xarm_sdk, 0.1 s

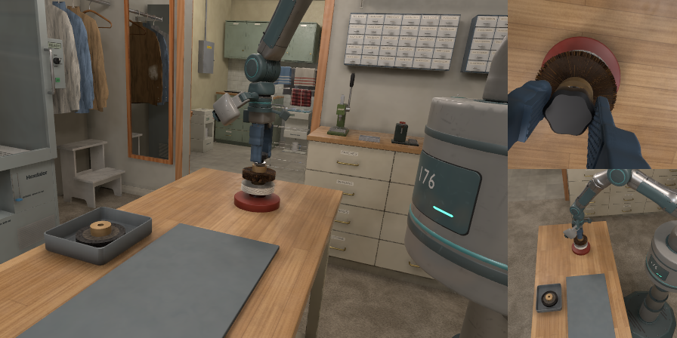R 393 -501 967, -1 1 -100, 55 84 0, 40. Base. Camera 486 474 1202, -9 -96 -26, -100 7 7
arm.set_servo_cartesian([392.9, -500.9, 967.5, 179.8, -0.9, 146.9])
arm.set_gripper_position(382)
base.move(0.0, 0.0, 0.0)

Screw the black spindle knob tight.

arm.set_servo_cartesian([399.3, -508.6, 967.9, 180.2, -0.3, 116.4])
arm.set_gripper_position(287)
base.move(-0.1, 0.1, 0.0)
